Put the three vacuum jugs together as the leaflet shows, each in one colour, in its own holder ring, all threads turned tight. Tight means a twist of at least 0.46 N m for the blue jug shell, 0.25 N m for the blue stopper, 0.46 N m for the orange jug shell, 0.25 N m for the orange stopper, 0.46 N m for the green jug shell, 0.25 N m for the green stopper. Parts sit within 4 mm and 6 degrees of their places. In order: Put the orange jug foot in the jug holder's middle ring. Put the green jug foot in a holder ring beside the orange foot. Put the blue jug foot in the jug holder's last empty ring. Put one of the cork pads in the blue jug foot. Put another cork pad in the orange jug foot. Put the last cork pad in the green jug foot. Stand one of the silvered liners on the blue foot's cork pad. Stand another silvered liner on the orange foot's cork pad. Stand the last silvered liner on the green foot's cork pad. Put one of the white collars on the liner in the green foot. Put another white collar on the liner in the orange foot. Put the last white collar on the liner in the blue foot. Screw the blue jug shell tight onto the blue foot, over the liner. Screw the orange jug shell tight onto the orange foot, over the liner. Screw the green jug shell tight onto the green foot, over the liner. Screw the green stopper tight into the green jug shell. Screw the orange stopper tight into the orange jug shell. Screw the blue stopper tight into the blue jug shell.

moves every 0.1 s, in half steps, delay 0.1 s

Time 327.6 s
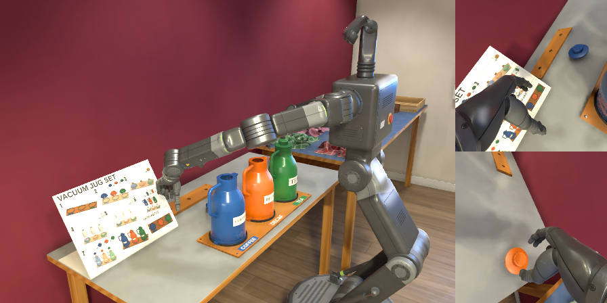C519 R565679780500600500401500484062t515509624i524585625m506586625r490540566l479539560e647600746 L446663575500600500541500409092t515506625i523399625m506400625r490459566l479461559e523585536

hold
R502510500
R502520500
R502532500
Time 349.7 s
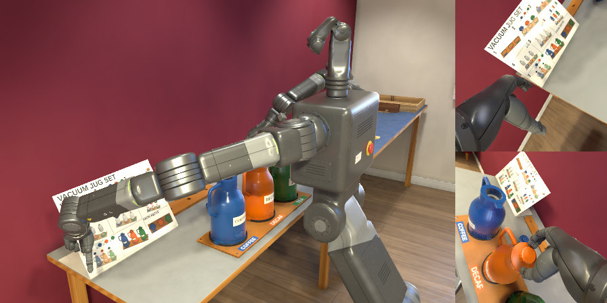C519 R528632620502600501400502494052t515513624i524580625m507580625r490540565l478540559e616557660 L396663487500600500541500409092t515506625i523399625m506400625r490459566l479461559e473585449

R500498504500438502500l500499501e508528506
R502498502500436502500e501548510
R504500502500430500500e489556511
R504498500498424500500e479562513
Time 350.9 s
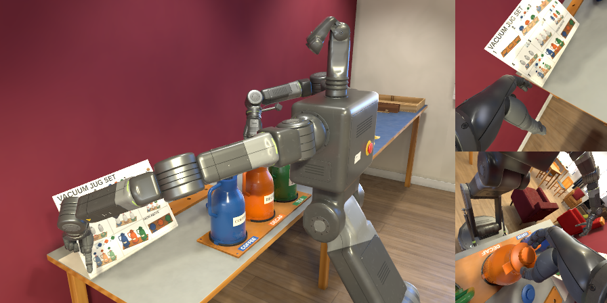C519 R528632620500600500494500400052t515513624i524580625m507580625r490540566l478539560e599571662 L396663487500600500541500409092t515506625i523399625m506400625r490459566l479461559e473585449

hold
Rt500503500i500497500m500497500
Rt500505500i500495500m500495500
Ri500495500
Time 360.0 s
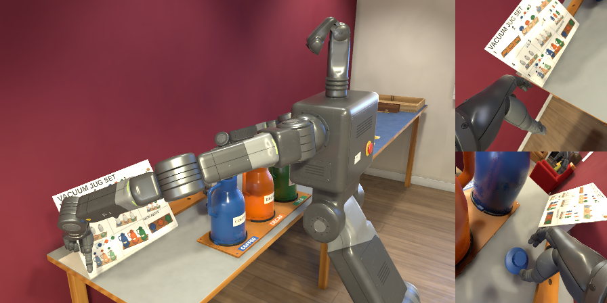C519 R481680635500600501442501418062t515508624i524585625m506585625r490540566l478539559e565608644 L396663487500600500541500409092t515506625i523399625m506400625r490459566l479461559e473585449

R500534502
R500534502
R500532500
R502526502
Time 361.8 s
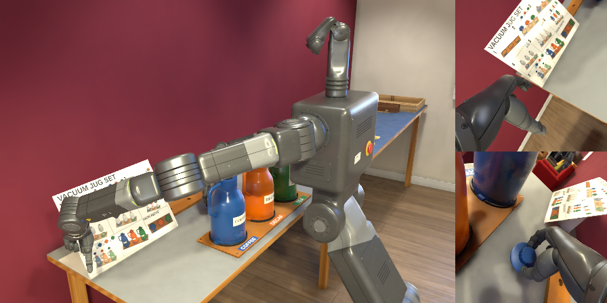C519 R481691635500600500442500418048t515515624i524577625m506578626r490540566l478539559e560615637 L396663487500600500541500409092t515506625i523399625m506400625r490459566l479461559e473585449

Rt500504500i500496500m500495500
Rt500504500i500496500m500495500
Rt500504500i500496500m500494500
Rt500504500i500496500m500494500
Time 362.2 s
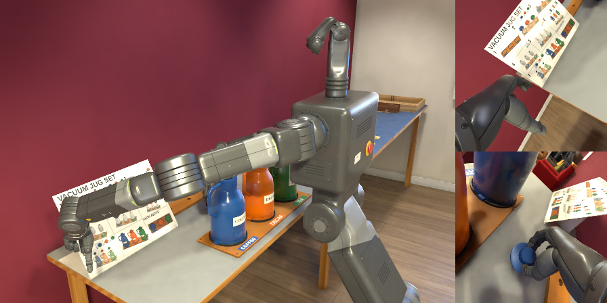C519 R481691635500600500442500418037t515520624i524572625m506572626r490540566l478539559e560615637 L396663487500600500541500409092t515506625i523399625m506400625r490459566l479461559e473585449

Rt500504500i500496500m500494500
Rt500499500i500496500m500499500
Rt501515497i499494499m500493497r500500499l501500499
Rt503532490i498487496m499486494r500500497l501500498
Rt505544482i498481494m499480491l501500497
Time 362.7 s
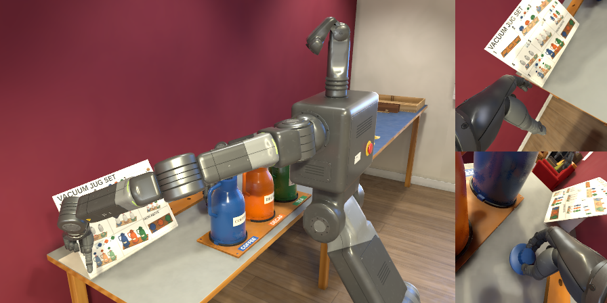C519 R481691635500600500442500418032t515521624i524568625m506568626r490540566l479539559e560615637 L396663487500600500541500409092t515506625i523399625m506400625r490459566l479461559e473585449

Rt505541482i498480493r500500497
Rt505542482i497478492m499478490r500500497l500500498
Rt504538484i497480493m499479491r500500497l500500498
Rt503530489i497484495m500483493r500500497l500500498
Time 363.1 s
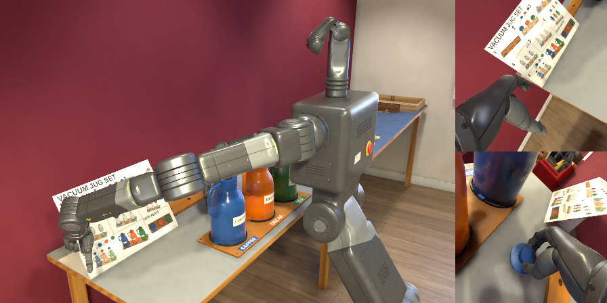C519 R481691636500600500442500418028t515525624i524568625m506567625r490540562l479540556e560615637 L396663487500600500541500409092t515506625i523399625m506400625r490459566l479461559e473585449

Rt502530490m501484494r500500497l500501498
Rl500501498
R502496500r500501498l500501498
R502482500
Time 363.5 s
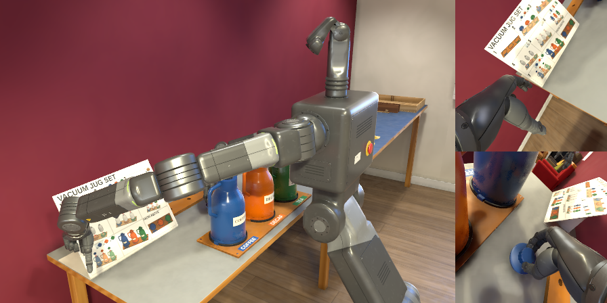C519 R481691635500600500442500418029t515524624i523568625m505567625r490540559l479540553e560615637 L396663487500600500541500409092t515506625i523399625m506400625r490459566l479461559e473585449

R502462500
R502434500r499501499l500501499e520464533
R504414500e521452541
R504392502e523444542
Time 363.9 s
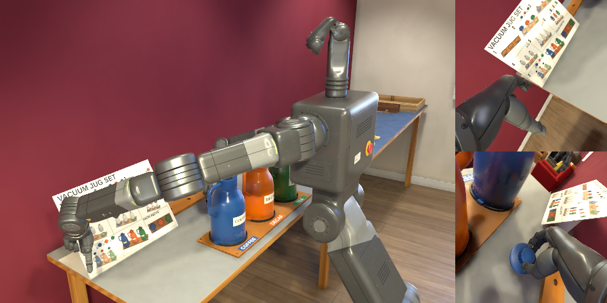C519 R481684635500600500442500418029t515524624i523568625m505567626r490541557l478541552e563611641 L396663487500600500541500409092t515506625i523399625m506400625r490459566l479461559e473585449

R504380500t502533488i498483495m500484493r500501499e522444535
R502374498t502535487i498482494m500483492e516442529
R504376496t503538484i498480493m500481491r500502499e512440525
R507378488t504540483i498479493m500480491e513438523
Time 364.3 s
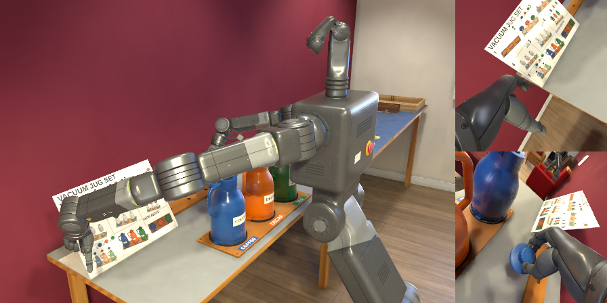C519 R481661635499600500442500418029t515524624i523568625m505567626r490542556l478542551e568599649 L396663487500600500541500409092t515506625i523399625m506400625r490459566l479461559e473585449

R509378477t504540483
R515386459
R518396441
R523414419
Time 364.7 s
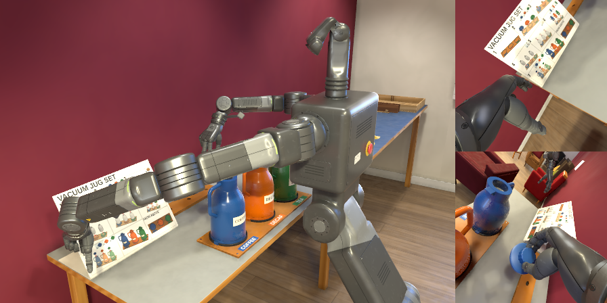C519 R482636631499600500442500418028t515524624i524568625m505567626r490543556l478542551e571587654 L396663487500600500541500409092t515506625i523399625m506400625r490459566l479461559e473585449

R528432404t504541482i496478493m500478490e510460507
R531454392
R531472388
R533484382
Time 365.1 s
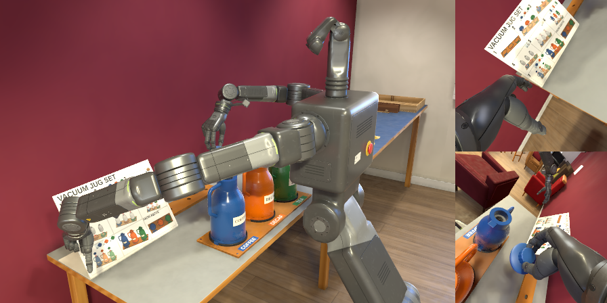C519 R487622612500600500442500418028t515524624i523568625m505567626r490543556l478542551e573579655 L396663487500600500541500409092t515506625i523399625m506400625r490459566l479461559e473585449

R533488384
R531490390
R528492406e469478482
R521492427
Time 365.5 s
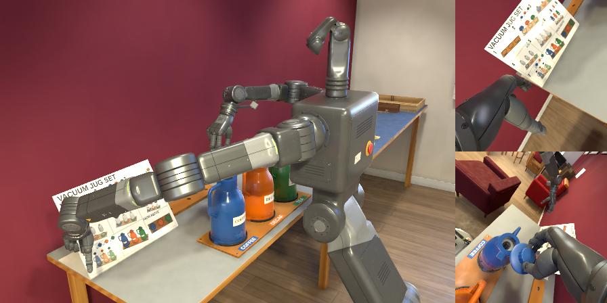C519 R493620588500600500442500418028t515524624i523568626m505567626r490543556l478542551e569577653 L396663487500600500541500409092t515506625i523399625m506400625r490459566l479461559e473585449

R515494453
R509498477
hold
hold
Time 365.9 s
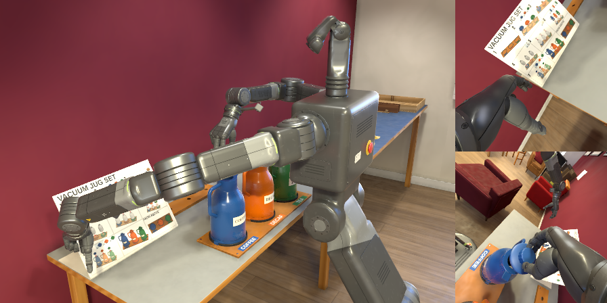C519 R496619577500600500442500418028t515524624i523568626m505567626r490543556l478542551e566574651 L396663487500600500541500409092t515506625i523399625m506400625r490459566l479461559e473584449

hold
hold
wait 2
R504510502
R502522502
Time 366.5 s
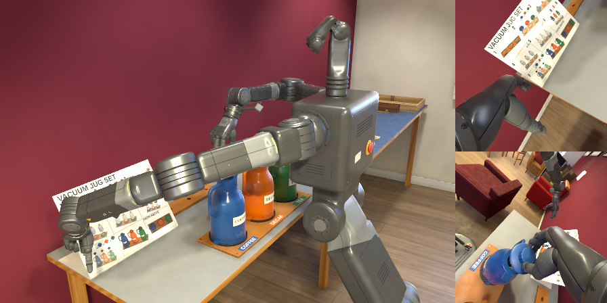C519 R496619576500600500442500418028t515524624i523568626m505567626r490543556l478542551e566574651 L396663487500600500541500409092t515506625i523399625m506400625r490459566l479461559e473584449

R502534500
R500540500
R502540500
R502534500
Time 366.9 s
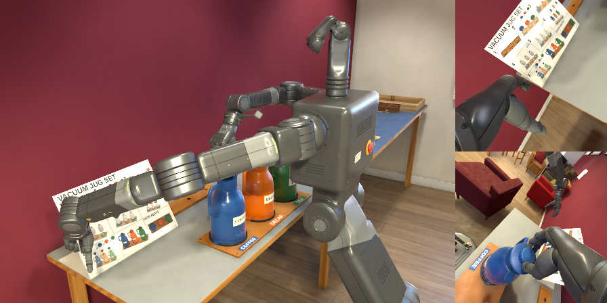C519 R496627577500600500442500418028t515524624i523568626m505567626r490543556l478542551e565578651 L396663487500600500541500409092t515506625i523399625m506400625r490459566l479461559e473584449

R502524502
R504516502
hold
hold
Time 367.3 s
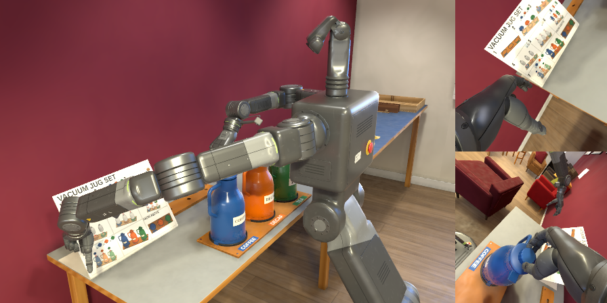C519 R496631577500600499442499418028t515524624i523568626m505566626r490543556l478542551e565581651 L396663487500600500541500409092t515506625i523399625m506400625r490459566l479461559e473584449

hold
R502502502502522500500
R504500502502546500500t503541482i498478492m501479490
R504502502500566498500
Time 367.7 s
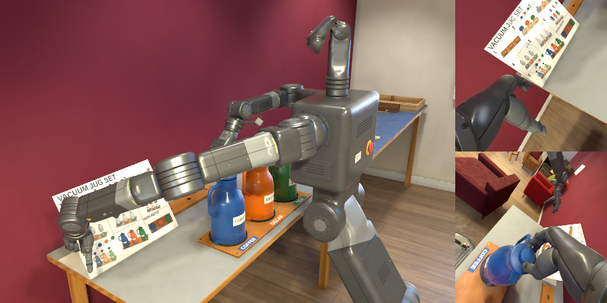C519 R496631577499600500435499424028t514524624i523568626m505566626r490543556l478542551e566581651 L396663487500600500541500409092t515506625i523399625m506400625r490459566l479461559e473585449

R504502502500576498500
R504502502502586498500
R504502504502594500500
R504502504500600500500t510541482
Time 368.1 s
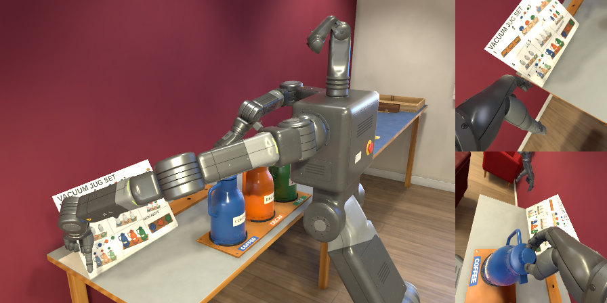C519 R496631577500600500405500469028t509525624i525566625m508568626r490543556l478542551e565578651 L396663487500600500541500409092t515506625i523399625m506400625r490459566l479461559e473585449

R504500504500604500500
R504500504502608498500t512541482
R504500502502606498500e420506429
R504500500502606498500e421476419
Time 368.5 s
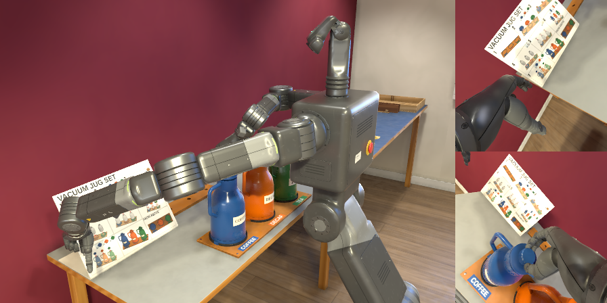C519 R496631577499600499409500541028t510524624i525567625m508568626r490543556l478542551e554581642 L396663487500600500541500409092t515506625i523399625m506400625r490459566l479461559e473584449

R506500500502606498500t512542482e427438413
R506500502502606500500e441422414
R504500502500606500500e453462425
R504500502500598500500
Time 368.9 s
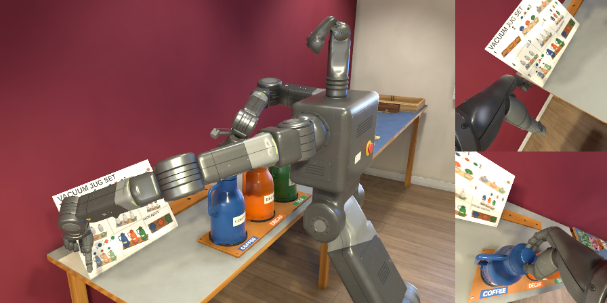C519 R497632577499600500461500592028t512524624i525567625m508567625r490543556l478542551e540571626 L396663487500600500541500409092t515506625i523399625m506400625r490459566l479461559e473585449

R504498502500578500500t512542481e475508454
R504498502500552500500e482494465
R502498502500526500500
hold
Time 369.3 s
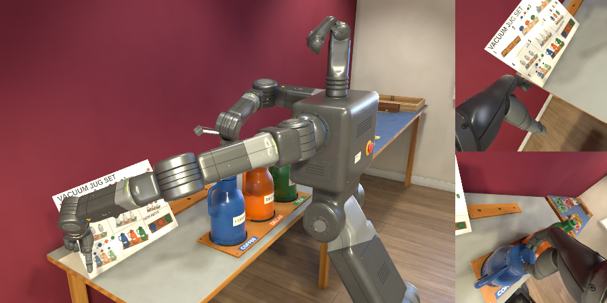C519 R497632577499600500508500600028t514524624i525567625m508567625r490543556l478542551e535571617 L396663487500600500541500409092t515506625i523399625m506400625r490459566l479461559e473584449

Rt510542481i495478492m497478490
hold
Rt507535487i497482494m498482493
Rt501514497i500492498m501494498
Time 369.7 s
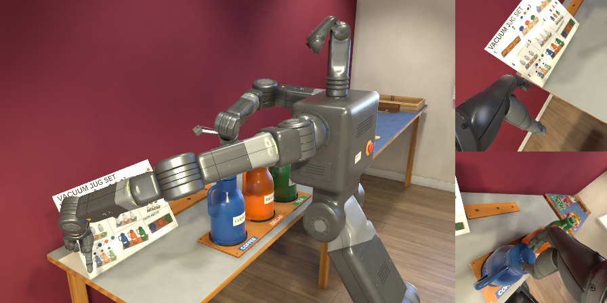C519 R497631577500600500509500600028t519523624i522568625m506566625r490543556l478542551e535571617 L396663487500600500541500409092t515506625i523399625m506400625r490459566l479461559e473584449

R502498500t496500500i502500500m502502500
R500498500t496499500i501501500m502503500
R500498500500498500500t497499500i501501500m501503500
R502498500500480500500t499499499i500502500m501503500
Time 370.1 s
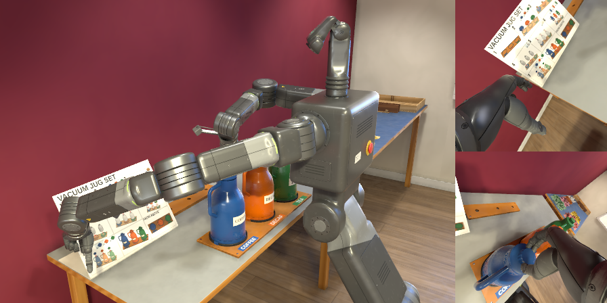C519 R497631577500600500509500600033t516521625i525569626m507569626r490543556l478542551e535571617 L396663487500600500541500409092t515506625i523399625m506400625r490459566l479461559e473584449

R504498500500458500500t500496499i500505500m500505500r500499501l500500501
R504498500500430500500t500492499i500510499m500510499r500498504l501498503
R504498502500410500500t500492500i499510500m499510499r500499503l500499503e527498546
R504498502500400500500t500495500i499506500r500499506l501498505
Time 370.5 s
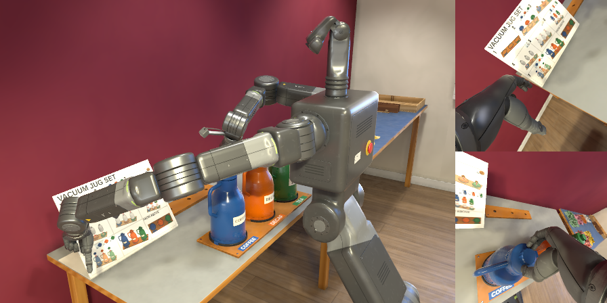C519 R496631577500600500473500596046t515515624i525576625m508577625r490541558l478541553e537568620 L396663487500600500541500409092t515506625i523399625m506400625r490459566l479461559e473584449

R504498500500398500500t500499500m499502500l500499503
R504498500500396500500l500500503e556482568
R504498500500394500500r500500502l500500502
R504498500500394500500r500500502e572490571
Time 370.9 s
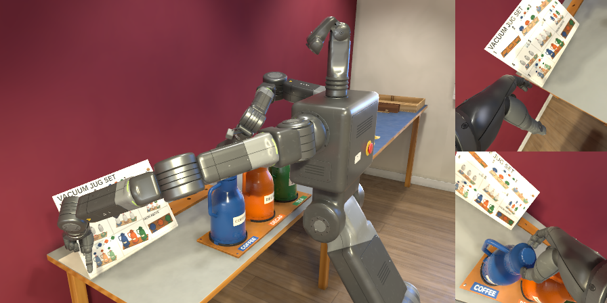C519 R497632577500600500415500553053t515513624i524580625m507581625r490541563l478540557e546567634 L396663487500600500541500409092t515506625i523399625m506400625r490459566l479461559e473585449

R504498502498396500500r500500502
R502498502498400500500l501500501
R502498502498406500500r500499501e552490535
R502498500498414500500
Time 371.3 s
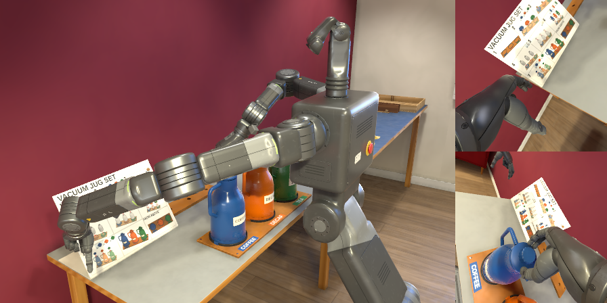C519 R497632577500600501402500483052t515513624i524580625m507580625r490541565l479539559e561566647 L396663487500600500541500409092t515506625i523399625m506400625r490459566l479461559e473585449

R500496500498422500500
R500496500498430500500
R500496502498432500500
R502498502498432500500e496566508
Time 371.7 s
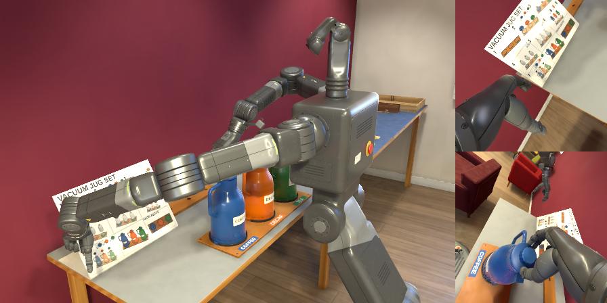C519 R497631577500600501425501434052t515513624i524580625m507580625r490540566l479540559e566564650 L396663487500600500541500409092t515506625i523399625m506400625r490459566l479461559e473585449

R502498502498430500500e490594503
R504500502498432500500
R502498500500438502500
R502498498500456502500
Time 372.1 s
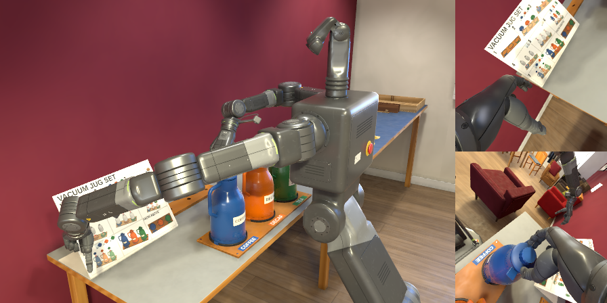C519 R497631577500600500464500407052t515513624i524580625m507580625r490540566l479540559e564578650 L396663487500600500541500409092t515506625i523399625m506400625r490459566l479461559e473585449

R502498498500478500500
R504498500
hold
hold
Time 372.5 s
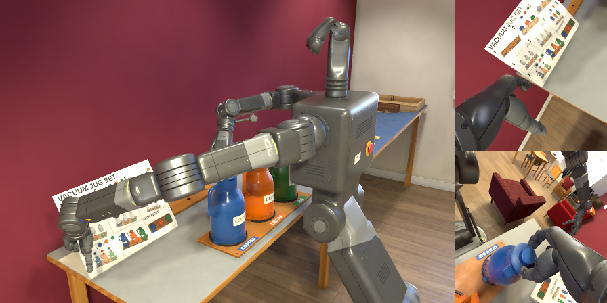C519 R497631577500600500478500402052t515513624i524580625m507580625r490540566l479540559e561581648 L396663487500600500541500409092t515506625i523399625m506400625r490459566l479461559e473585449

Rt500504500i500497500m500497500
Rt500505500i500495500m500495500
Ri500495500
Rt500504500i500495500m500495500
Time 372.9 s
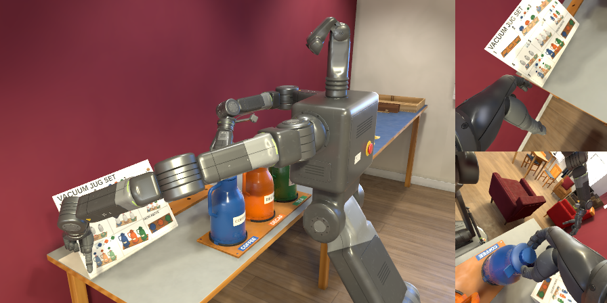C519 R497631577500600500478500402045t515517624i524577625m507577625r490540566l479540559e561581648 L396663487500600500541500409092t515506625i523399625m506400625r490459566l479461559e473585449

Rt500503500i500495500m500496500
Rt500503500i500495500m500496500
Rt500503500i500495500m500496500
Rt500503500i500495500m500496500
